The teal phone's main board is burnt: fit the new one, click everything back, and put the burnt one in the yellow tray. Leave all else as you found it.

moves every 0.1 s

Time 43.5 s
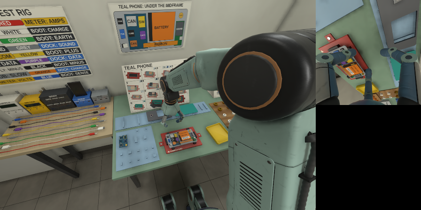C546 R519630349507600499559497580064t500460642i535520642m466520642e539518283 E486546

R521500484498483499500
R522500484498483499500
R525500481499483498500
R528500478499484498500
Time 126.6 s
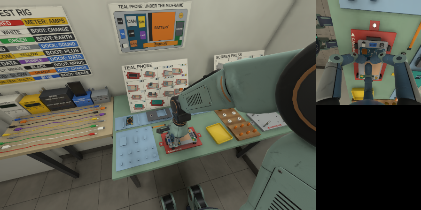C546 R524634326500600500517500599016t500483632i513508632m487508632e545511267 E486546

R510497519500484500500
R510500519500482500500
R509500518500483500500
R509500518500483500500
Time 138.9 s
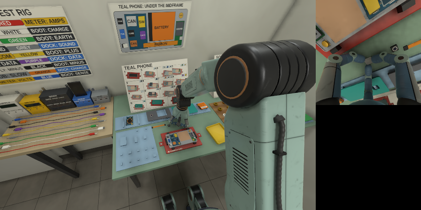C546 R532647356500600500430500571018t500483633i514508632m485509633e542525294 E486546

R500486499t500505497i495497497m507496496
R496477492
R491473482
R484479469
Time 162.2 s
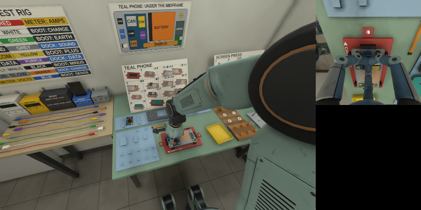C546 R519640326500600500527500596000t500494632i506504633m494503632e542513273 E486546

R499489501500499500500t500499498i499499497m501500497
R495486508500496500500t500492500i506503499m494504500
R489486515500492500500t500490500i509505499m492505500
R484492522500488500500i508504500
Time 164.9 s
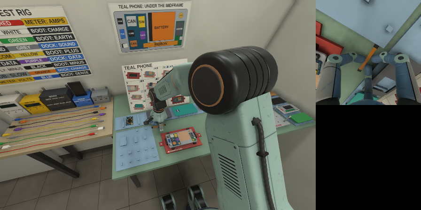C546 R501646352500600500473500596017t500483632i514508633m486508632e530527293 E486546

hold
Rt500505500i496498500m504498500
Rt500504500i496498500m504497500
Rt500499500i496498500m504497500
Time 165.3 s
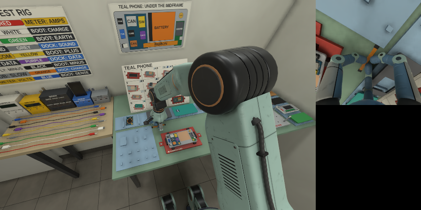C546 R501646352500600500473500596009t500488633i511507633m490506632e530527294 E486546

Ri496497500m504497500
Ri496497500m504497500
Ri496497500m504497500
Rt500501499i499499499m501499499
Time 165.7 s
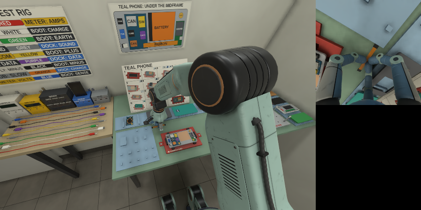C546 R501646352500600500473500596004t500486633i507505633m493504633e530527293 E486546

R500496499t500504498i496497496m504497496
R501489499
R505479496t500505498
R511472492i496497497
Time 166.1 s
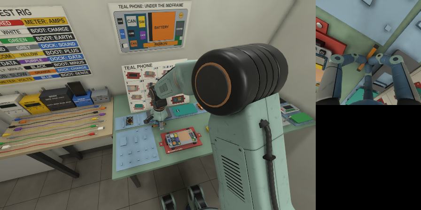C546 R502641351500600500473500596004t500487633i507504632m493504632e532524290 E486546

R524477482
R535487474
R541495470500501500500
R542499468
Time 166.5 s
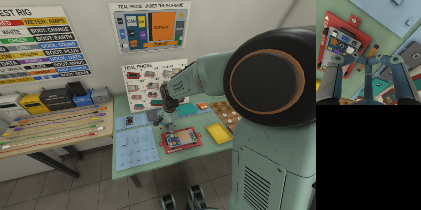C546 R513635343500600500474500596003t500487633i507504633m493504632e540516279 E486546

R542500468
R542500469
R536503473
R527507479
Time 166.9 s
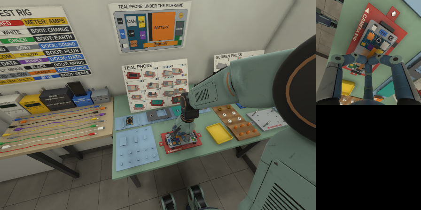C546 R533635328499600501474499597003t500487633i507504633m493504632e546511268 E486546

R516511488
R506512496
R501509499
hold
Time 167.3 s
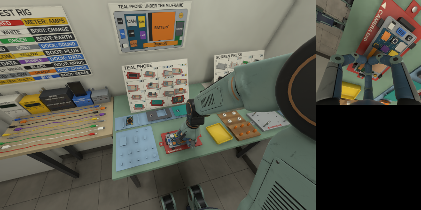C546 R538640325500600500474500597003t500487633i507504633m493504632e546511269 E486546

R500500500
hold
hold
R500501501500499500500
R499502501500498500500
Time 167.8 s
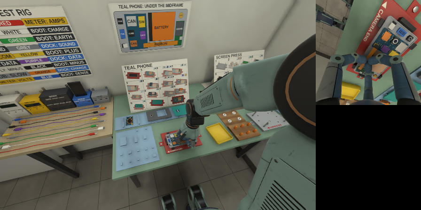C546 R538640325500600500473500596003t500487633i507505633m493504633e546511270 E486546

R499503500500498500500
R500504500
R500504500
R500503500
hold
R500504500
hold
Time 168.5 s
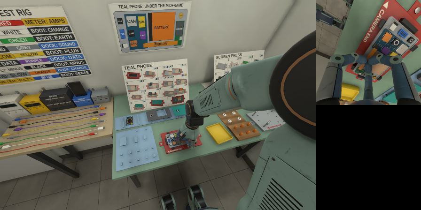C546 R538641325500600500472500596004t500487632i507505632m493504632e546512271 E486546

R500505500
R500507500
R500509500
R500510500
R500511500
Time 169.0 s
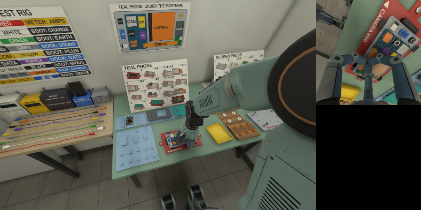C546 R538642325500600500472500596004t500487631i507505631m493504631e546512272 E486546

R500513500
R500514500
hold
R500513500
R500509500
R500505500
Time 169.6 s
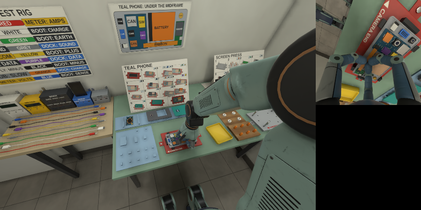C546 R538642325500600500472500596004t500487630i507505631m493504631e546512272 E486546

R500502500
R500500500
R500500500
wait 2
Rt500503498i497497497m503498497
Rt500500499i501500499m499500499
Rt500497500i506502500m494503500
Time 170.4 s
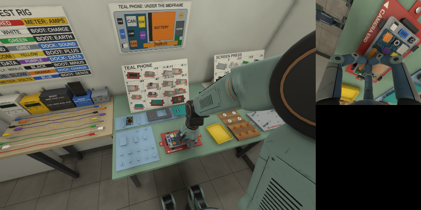C546 R538642325500600500472500596004t500487632i507505632m493505632e546512271 E486546

Rt500496501i508503501m492504501
Rt500495501i509504501m492504501
Rt500497501i505502501m496502501
Rt500499500i502501500
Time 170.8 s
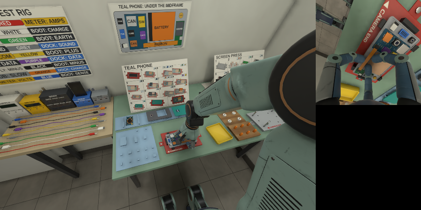C546 R538642325500600500472500596018t500483633i515508633m485508633e546512271 E486546

hold
R500499501i499500500
R500497501
R500493500500501500500
R500489499500502500500
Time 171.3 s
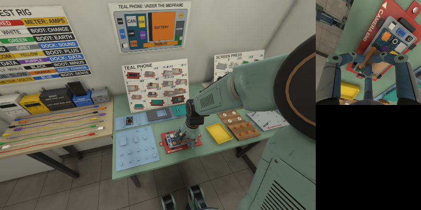C546 R538639325500600500473500596018t500483632i514508633m485508633e546511269 E486546

R500491499500503500500
R500496500
hold
R500500500
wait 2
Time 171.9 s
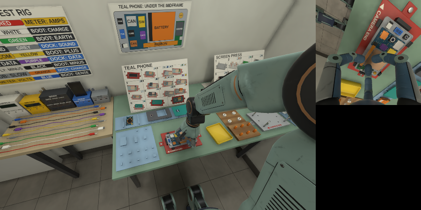C546 R538637325500600500475500597018t500483632i514508633m485508633e547510267 E486546

R493500501500502499500t500505500i496497500m505497500
R485501502500505499500
R482501502500506500500i496497500
R483500502500506500500t500504500i495498500m505497500
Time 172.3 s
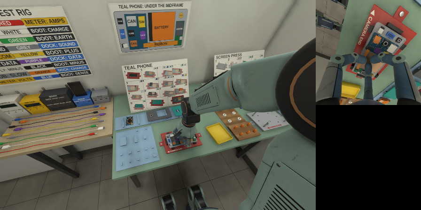C546 R533638325501600500481500598009t500487632i511506633m489506633e546511268 E486546

R483500503500505500500t500504500i495498500m505497500
R484501503500505500500t500504500i495498500m505497500
R490504501t500504500i495497499m505497499
R497505500500501501500t500505500i496498499
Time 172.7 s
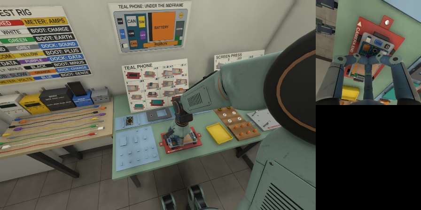C546 R527638326501600500487500599001t500491633i507504633m493504634e544512271 E486546

R500505500t500501499i498499498m503499498
R500505500t500503498i495497497m505497496
R500505500m506497496
R500505500i495497497
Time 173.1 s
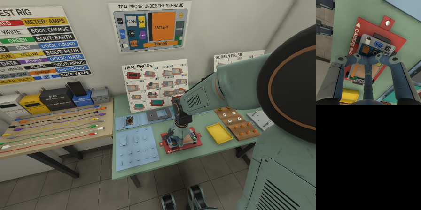C546 R526640326500600500488500599000t500492633i507504634m494503634e544512272 E486546

R500504500500497500500
R500504500499494500500
R500504499499493500500
R500504499500494500500
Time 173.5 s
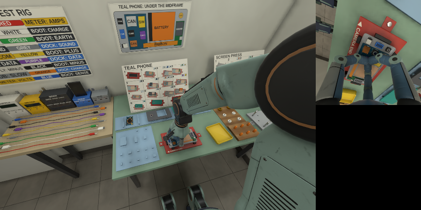C546 R526641326500600500481500598000t500492633i506503633m493502633e543513273 E486546

R500505499500495500500
R500505500500495500500m505499497
R501507500t500502499
R501510499t500503498i494497497m506498497
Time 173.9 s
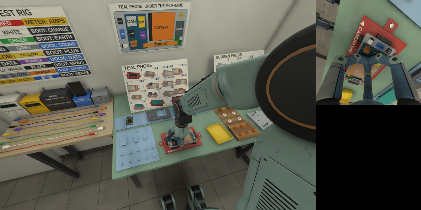C546 R526641327500600501475499597000t500492632i506503632m493502632e543513273 E486546

R500512499t500505497i491495495m509497495
R500514499t500506498i491495495m510496495
Rt500506498
R501512499
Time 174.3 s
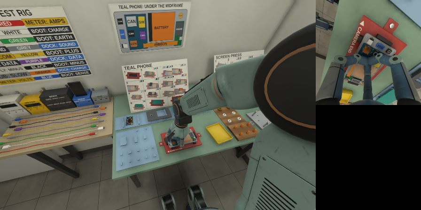C546 R526641327500600501475499597000t500493631i506503631m493502631e543513273 E486546

R501507499
R501501499
R501500499
Rm510496494
hold
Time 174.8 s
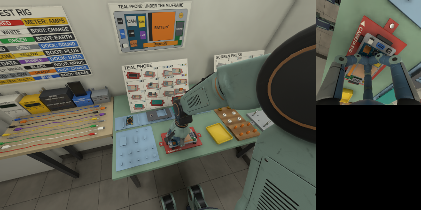C546 R526641326500600500475500597000t500493632i506504633m494502633e544512272 E486546

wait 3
R500500500
hold
Rt500505496m510496493
hold
Rm510497493
R500500500t500504496m509497493
R500497500t500500498i496498496m504500496
R500494500t500493499i504503498m496505498
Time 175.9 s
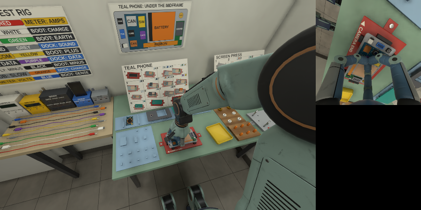C546 R526640326500600500475500597000t500492632i506504633m493502633e544512272 E486546

R500493501t500489500i508505499m491508499
R501493502i508505500
Rt500495501
hold
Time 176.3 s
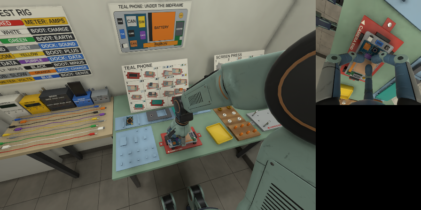C546 R526637327500600500475500597019t500482632i514508632m485510632e544512270 E486546

Rm499500501
hold
Rt500501500
Rm501499500
Rt500501500
hold
R500498500t500493500i507504500m494503500
R500493501t500484502i517510505m483509505
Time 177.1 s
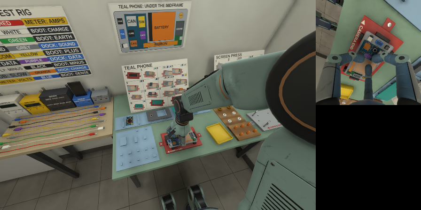C546 R526637327500600500475500597024t500480633i517510632m483510633e544512270 E486546

R502488503t500481507i519511509m481511509
R510488511500502500500t500484508
R518490522500503500500t500491507
R525495532500506499500
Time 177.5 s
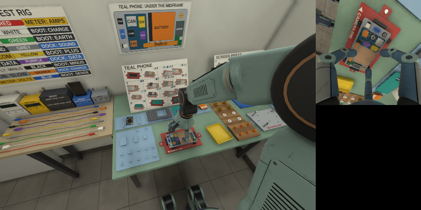C546 R531632332500600500477500597061t500462640i533520641m466520641e545511270 E486546

R531499537500509498500
R533500539500510498500
R533500540500510498500
R533501540501510498500
